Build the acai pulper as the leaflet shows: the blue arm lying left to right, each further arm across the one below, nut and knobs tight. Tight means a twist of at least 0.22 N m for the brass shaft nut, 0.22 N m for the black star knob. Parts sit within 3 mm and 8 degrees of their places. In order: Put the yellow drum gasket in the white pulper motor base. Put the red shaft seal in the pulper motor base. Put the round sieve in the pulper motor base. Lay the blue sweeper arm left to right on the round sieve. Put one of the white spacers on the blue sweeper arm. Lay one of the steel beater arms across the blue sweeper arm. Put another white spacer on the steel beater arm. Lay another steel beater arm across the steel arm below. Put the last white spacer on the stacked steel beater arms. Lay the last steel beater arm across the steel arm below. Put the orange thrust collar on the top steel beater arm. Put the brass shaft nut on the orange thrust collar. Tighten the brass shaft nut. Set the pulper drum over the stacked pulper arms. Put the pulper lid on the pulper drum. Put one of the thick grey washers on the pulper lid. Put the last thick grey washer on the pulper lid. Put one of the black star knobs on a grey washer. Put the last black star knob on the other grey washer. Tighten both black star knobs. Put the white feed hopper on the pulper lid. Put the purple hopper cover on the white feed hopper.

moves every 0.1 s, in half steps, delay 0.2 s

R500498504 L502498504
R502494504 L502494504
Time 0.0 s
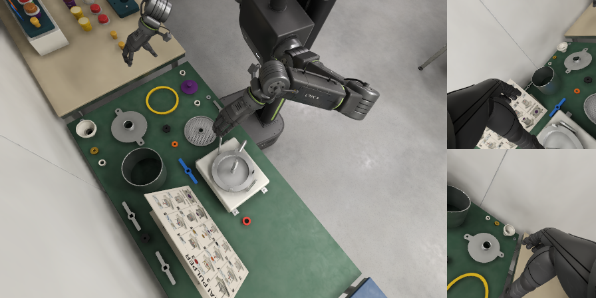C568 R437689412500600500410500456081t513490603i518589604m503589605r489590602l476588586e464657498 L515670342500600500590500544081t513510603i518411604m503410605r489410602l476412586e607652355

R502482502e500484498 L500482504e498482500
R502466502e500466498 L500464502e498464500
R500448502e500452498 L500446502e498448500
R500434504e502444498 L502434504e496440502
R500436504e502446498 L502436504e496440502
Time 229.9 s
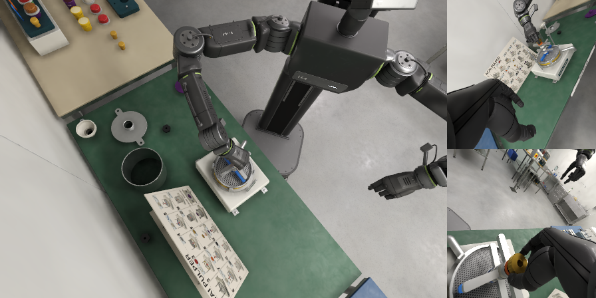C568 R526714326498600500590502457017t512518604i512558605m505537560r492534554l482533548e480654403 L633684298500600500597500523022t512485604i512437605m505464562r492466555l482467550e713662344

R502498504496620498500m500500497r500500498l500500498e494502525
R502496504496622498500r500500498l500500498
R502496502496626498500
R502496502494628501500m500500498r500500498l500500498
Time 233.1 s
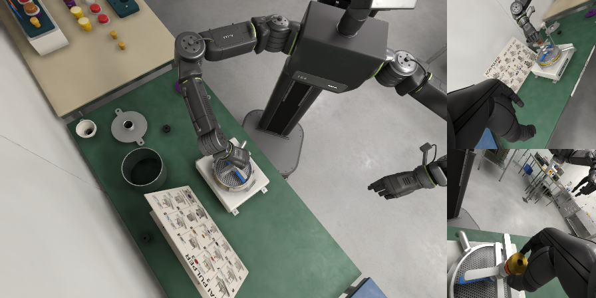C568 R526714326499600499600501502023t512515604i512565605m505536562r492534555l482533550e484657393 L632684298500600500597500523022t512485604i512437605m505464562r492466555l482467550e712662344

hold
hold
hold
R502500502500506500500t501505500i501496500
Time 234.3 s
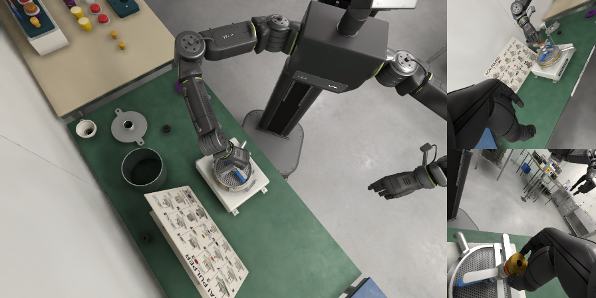C568 R526715326498600500597502474020t512515604i513559605m505536562r492534555l482533550e481655400 L633685298500600500597500523022t512485604i512437605m505464562r492466555l482467550e712662344

R502496502496620498500t502518496i502483495e492478543
R502498504496620498500t502517496i502482495m500500497l501500498e494500527
R502496502496622498500m500500497r500500498l500500498
R502496500496626498500t504516496i502483495r500500498
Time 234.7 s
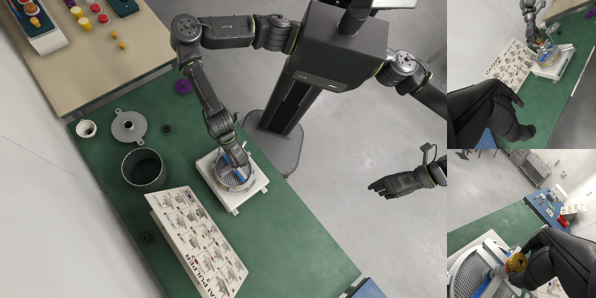C568 R526715326498600501562502422016t511519604i513559605m505536560r492534553l482533548e479651408 L632684298500600500597500523022t512485604i512437605m505464562r492466555l482467550e712662344

R502496500494628501500t505516496m500500497r500500498l500500498
R502496500494630501500e523492422
R502496500496626502500m500500498r500500498l500501498e539464400
R502494500496596502500e540454414
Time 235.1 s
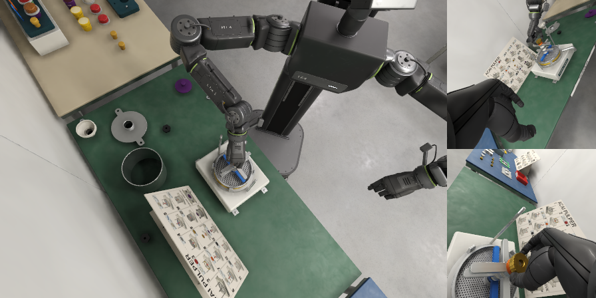C568 R526715326500600501485501401016t510520604i513560605m505536556r492534551l482533546e480652403 L632684298500600500597500523022t512485604i512437605m505464562r492466555l482467550e712662344

Rm500501498r500501498l500501498
R500494502
R500494502500506502500
hold
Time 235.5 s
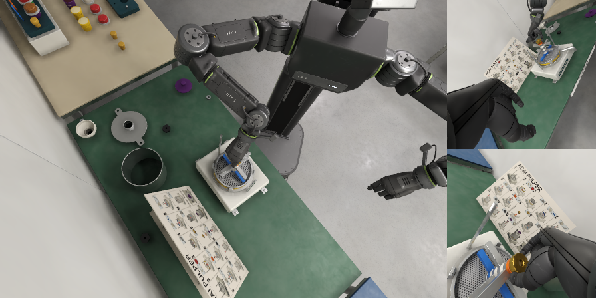C568 R526715326500600500440500420016t511519604i512559605m505537554r492534549l482534544e485647393 L632685298500600500597500523022t512485604i512437605m505464562r492466555l482467550e712662344

Rt505516496i503482495r499501499l500501499
R502496502t503510498i502489498r500501499l500501500
R502496502500496500500t500502500i500498500r500499500l500500501
R502496502500488500500t500499500i500501500r500499501l500499501
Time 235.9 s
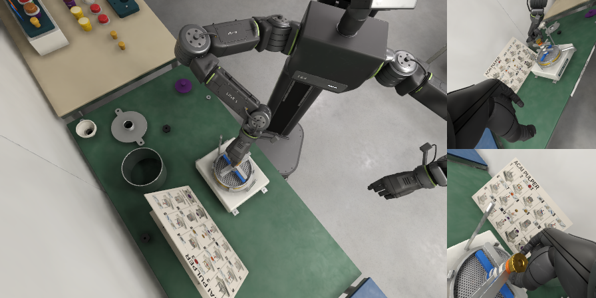C568 R526714326500600500438500421017t511519604i513559605m505537553r492535548l482535543e485647392 L632684298500600500597500523022t512485604i512437605m505464562r492466555l482467550e712662344

R502498502500474500500t500498500i500501500l500499500
R500498502500454500500t500498500i500501500
R500500502500422500500t500498500i500502500e475506560
R498500504500396500500
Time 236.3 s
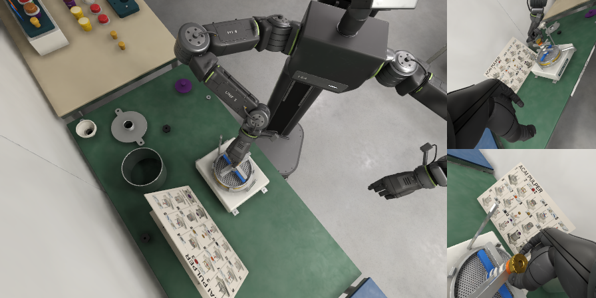C568 R526714326500600500446500416020t511517604i513562605m505537553r492534548l482534544e485647394 L633684298500600500597500523022t512485604i512437605m505464562r492466555l482467550e712662344

R498500504500378500500i500501500e473520577
R498500504500374500500m500499502r500500501l501500501
R498498502498376498500t501499500m500500505r500500503l500500501
R498496498498380496500m500499506l501499504e493522513
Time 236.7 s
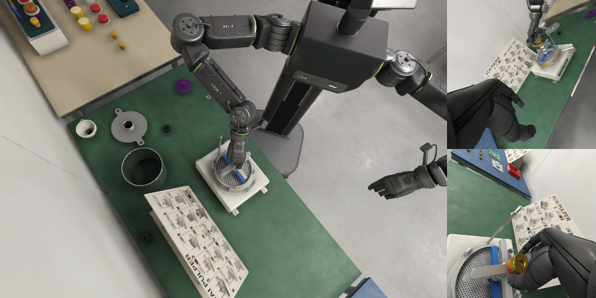C568 R527715327499600502513502401022t511516604i513563605m505537553r492534548l482534543e480650407 L632684298500600500597500523022t512485604i512437605m505464562r492466555l482467550e712662344

R498496496498380496500t501499500i500501500m500500505l500499503
R500496498500376496500m500500504r500500502
R502496500500372496500m500500503l500500501
R504496502500370496500r500500502l500500501e523520422
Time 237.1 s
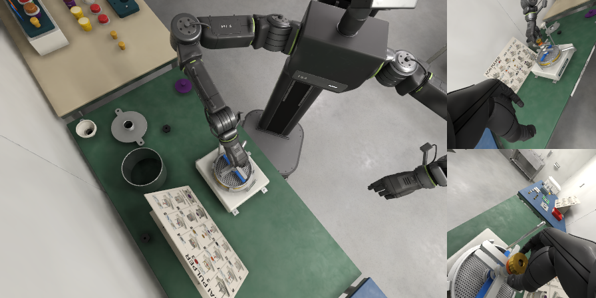C568 R526715326498600501574502433023t512515604i513564605m505537560r492534552l482533547e479654406 L632684298500600500597500523022t512485604i512437605m505464562r492466555l482467550e712662344

R504496502500370496500l500500501
R504496502502380496500r500500502l500500501e538504410
R504496502502418498500l501500501
R502498502r500500502l501500501
